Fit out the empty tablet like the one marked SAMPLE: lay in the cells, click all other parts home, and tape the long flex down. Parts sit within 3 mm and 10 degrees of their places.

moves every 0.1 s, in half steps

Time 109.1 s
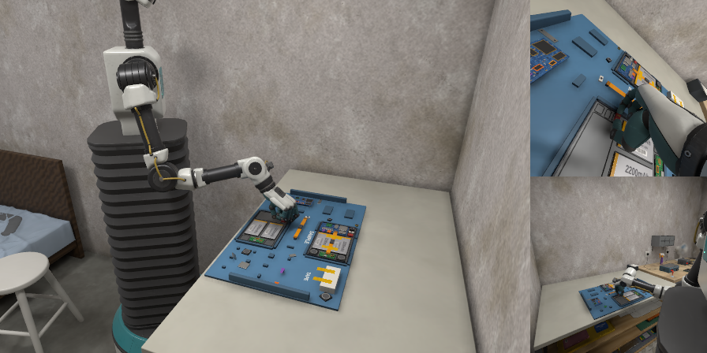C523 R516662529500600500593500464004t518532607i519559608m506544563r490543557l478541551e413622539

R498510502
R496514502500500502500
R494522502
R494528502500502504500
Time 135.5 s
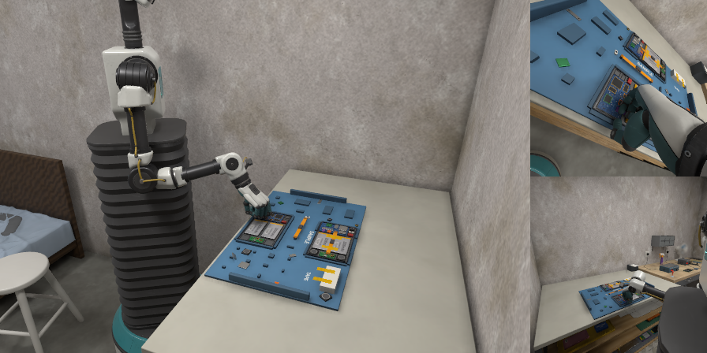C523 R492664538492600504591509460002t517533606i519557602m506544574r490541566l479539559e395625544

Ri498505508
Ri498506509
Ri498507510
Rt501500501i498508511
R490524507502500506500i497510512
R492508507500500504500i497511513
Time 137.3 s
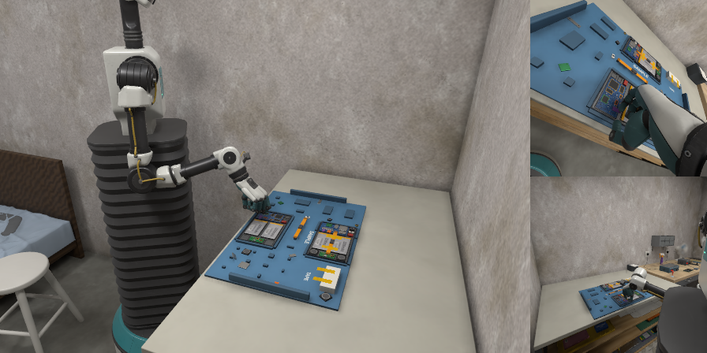C523 R490658538492600503591508459012t517528606i517567608m506544574r490541566l479539559e394625544

R487488453484524507500
R482494435479534511500
R477498414473542516500
R474500400469550520500
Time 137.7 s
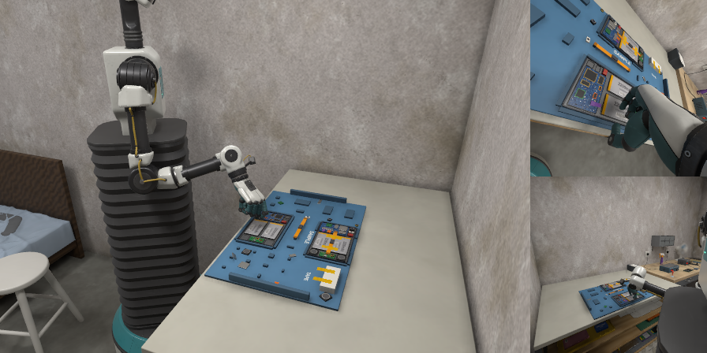C523 R487657525484598492579508439017t517524607i517570608m506544574r490541566l479539559e396625540

R475498392468552524500
R473498390470554528500
R475498388472552530500
R475500390476552533500
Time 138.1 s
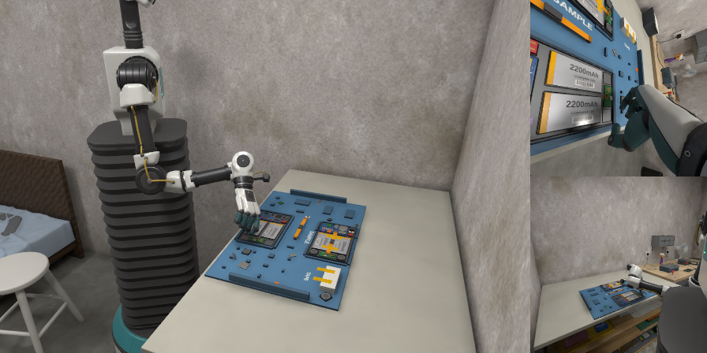C523 R480657503462591482551505414017t517524607i517570608m506544574r490541566l479539559e406621531

R476500398480548531500
R479500415486540527500
R484504439491528521500
R489506459493518514500
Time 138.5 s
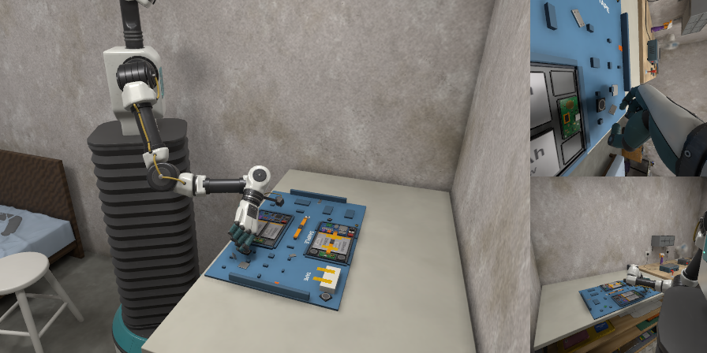C523 R476657485441580487524502403017t517524607i517570608m506544574r490541566l479539559e418616525

R493506482496508506500
R498500496498502502500
R500496502
R500496502500500500500
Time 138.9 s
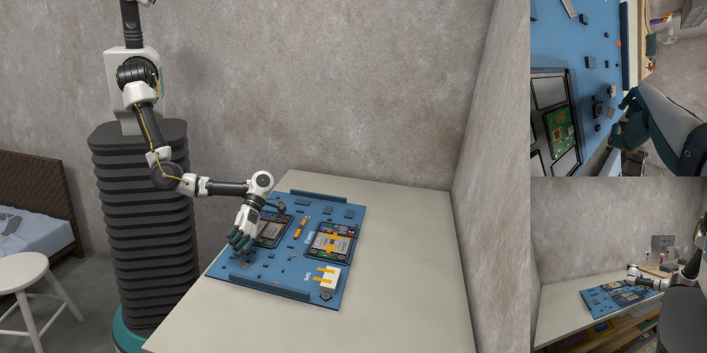C523 R475658482438578488520501402017t517524607i517570608m506544574r490541566l479539559e420615525

hold
R500504498
R502514494
R502520492500502500500
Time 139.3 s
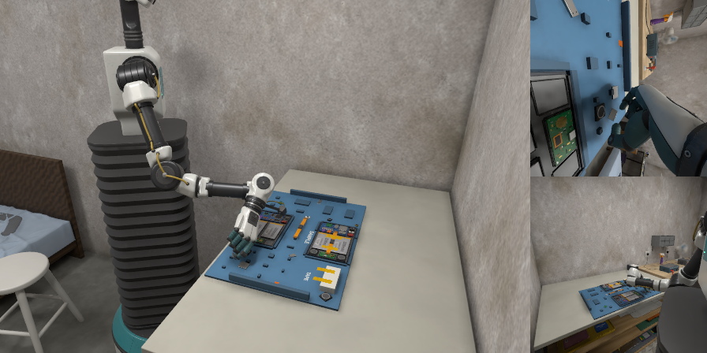C523 R475660481438578488520501402017t517524607i517570608m506544574r490541566l479539559e421615525

R502516496
R500510498
hold
R498500502
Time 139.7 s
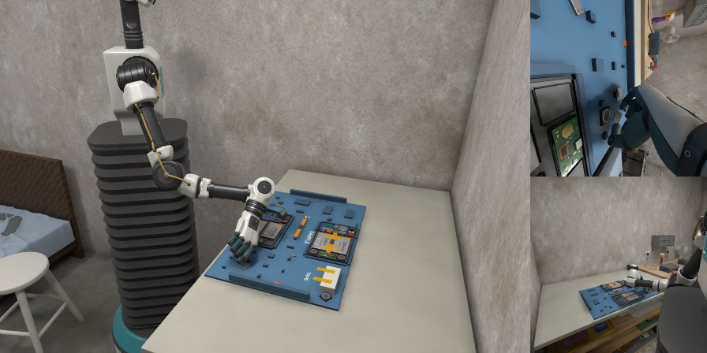C523 R476663481438578489519501402017t517524607i517570608m506544574r490541566l479539559e422615526

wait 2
R500496502
hold
Rt501505500i501495500
hold
Ri500495500
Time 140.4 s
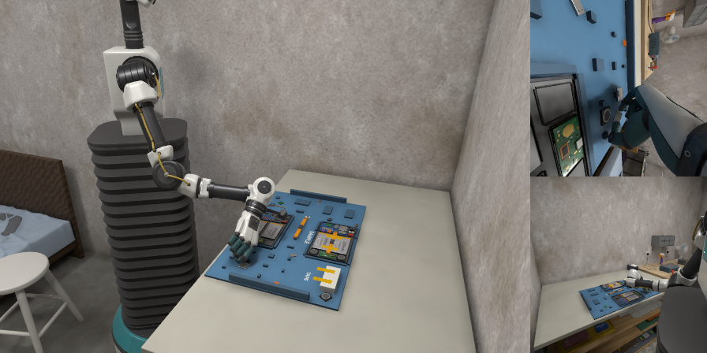C523 R476663481438578489519501402011t518528607i518565608m506544574r490541566l479539559e422615526

Rt500502500i500495500
Ri501495500
Rt499498499i500498499
Rt500502498i501496498m500500498r500500499l500500499
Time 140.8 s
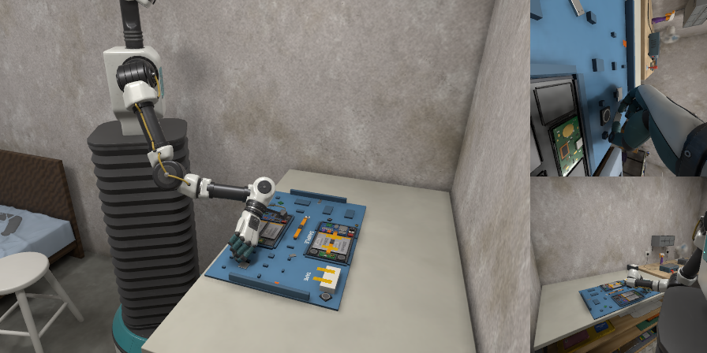C523 R476663481438578489519501402011t517527607i518563608m506544574r490541566l479539559e422615526

Rt500506497i501494497m500500497r500500497l500500497
Rt501507497i501494497m500500497l501500497
R498494502t500509496i501491496m500500497r500500497
R498488502m500500497r500500497l501501498
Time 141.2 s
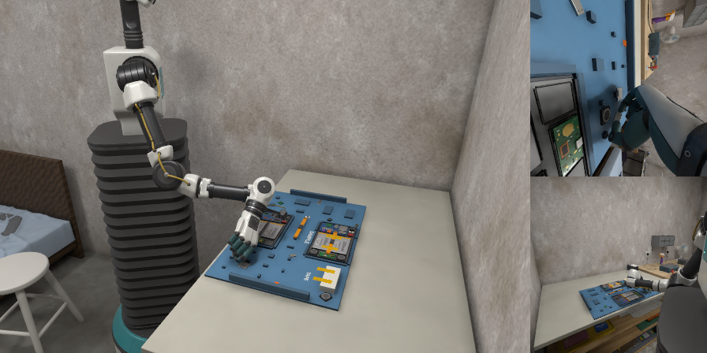C523 R475663481438578489519501402010t518529607i518563608m507544570r490540562l479539556e422615526

R500478502m500500497l500500498
R500472504500498498500m500500497r500500497l500500498
R505470512500494494500m500500497l500500498
R512474527503486488500m500500497r500501497l500501498
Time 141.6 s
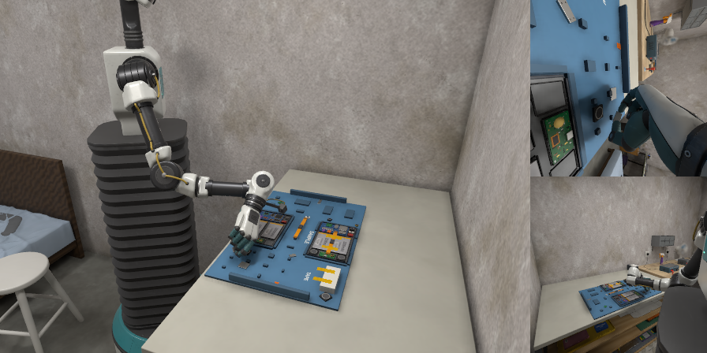C523 R476658482441580487522501402010t518529607i518563608m507544566r490540559l479540553e420615524

R527482550505474480500
R538490569510464471500m500501498l500501498
R548494589516454461500m500501498r499501499
R556494600523446457500
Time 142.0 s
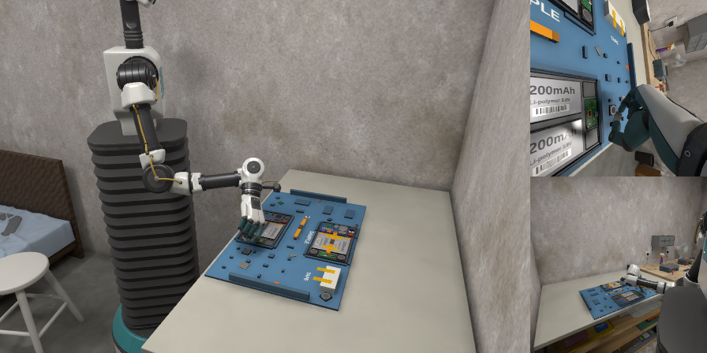C523 R486657496464591482548501412010t518529607i518563608m507545563r490542557l479541551e413619528

R560496604527442458500
R560496602531444460500r500501499l500501500
R562496600536444462500
R562498598540444466500
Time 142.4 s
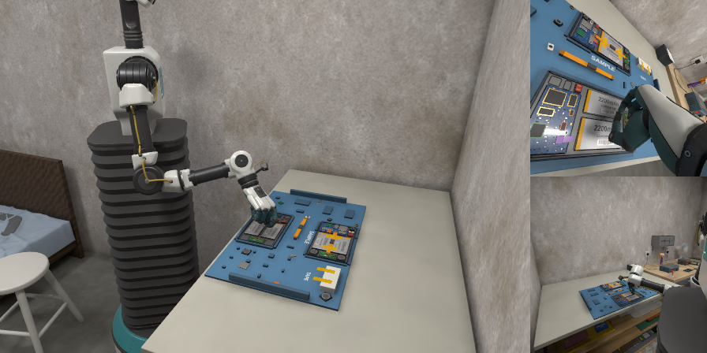C523 R499657517495600495578501438010t518529607i518563608m507545563r490543556l478542551e403622531

R559506588538448472500
R551512575533456478500
R539516557527468484500
R526514538519478491500
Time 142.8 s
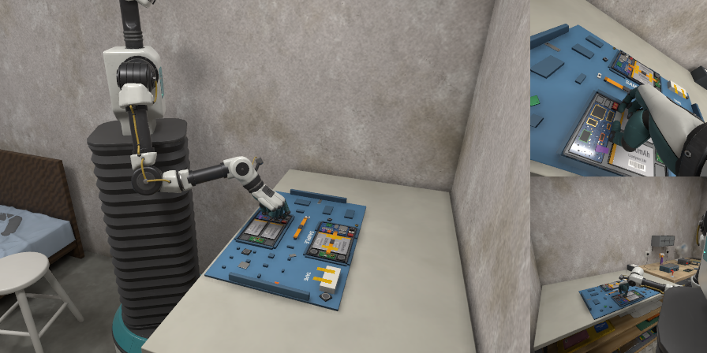C523 R509659531507598516592500462010t518529607i518563608m507545563r490543556l478542551e402621530

R513508519510488495500
hold
hold
hold
hold
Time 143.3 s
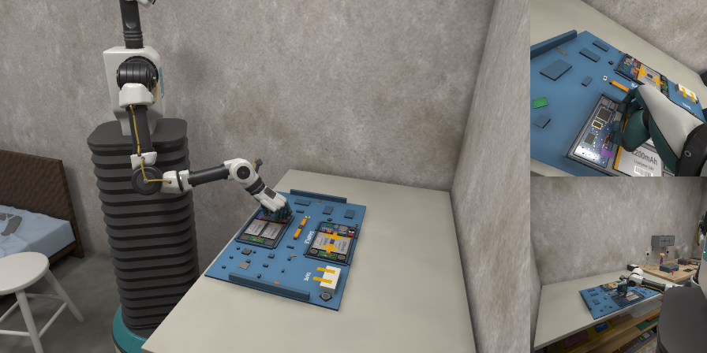C523 R510660533508598519594499465010t518529607i518563608m507545563r490543556l478542551e403621529

hold
R500500502
hold
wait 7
R500502502
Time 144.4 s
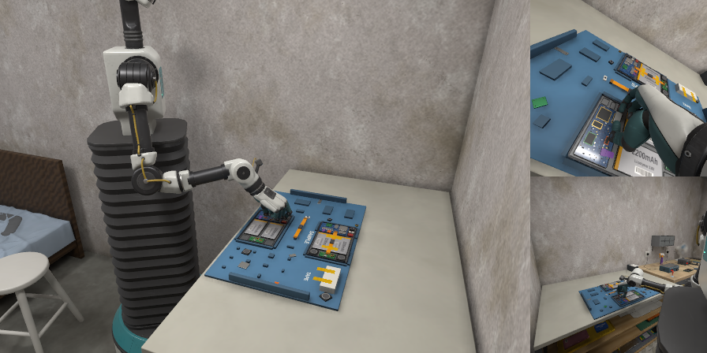C523 R510660533508598519594500465010t518529607i518563608m507545563r490543556l478542551e403621529

R500506502
R500506502
R502504502
R500502502
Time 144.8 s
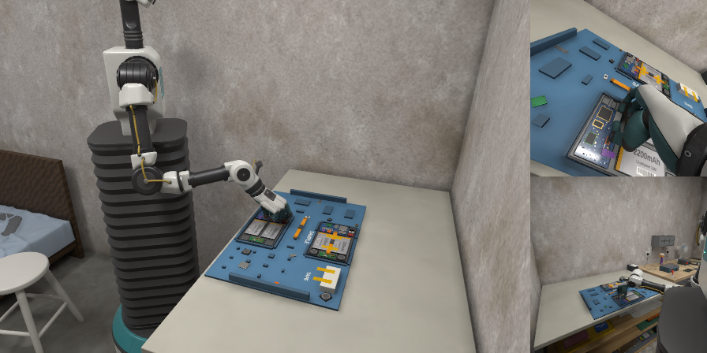C523 R510662533508598519594500465010t518529607i518563608m507545563r490543556l478542551e403621530

Rt500507497i502490495
R500500500
hold
hold
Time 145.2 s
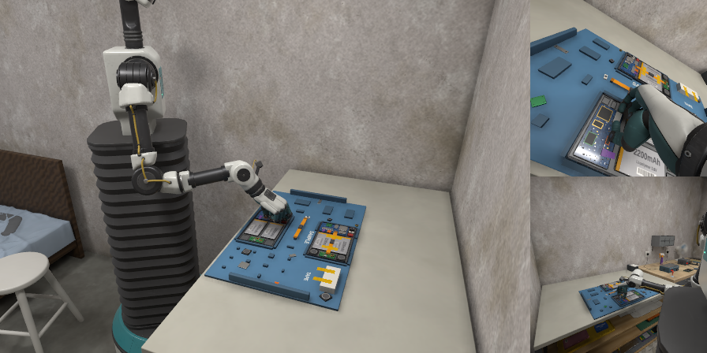C523 R510662533508598519594499465010t518529607i518563608m507545563r490543556l478542551e403621530

hold
Rt500504498i501495498
Rt500500499i500499500
Rt500498500i500502500
Rt500497500
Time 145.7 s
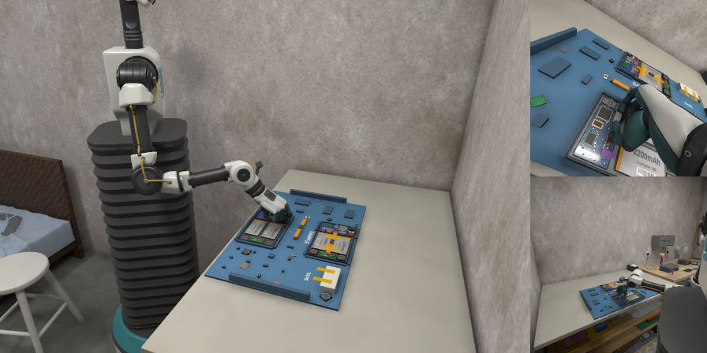C523 R510662533508598519594500465011t518528607i518563608m507545563r490543556l478542551e403621530

Rt500499500i500503500m500500501r500500501l500500501
Rt499500500m500499505r500499502l501498502
R500494504l501498502
R500486504r500500502l500499502
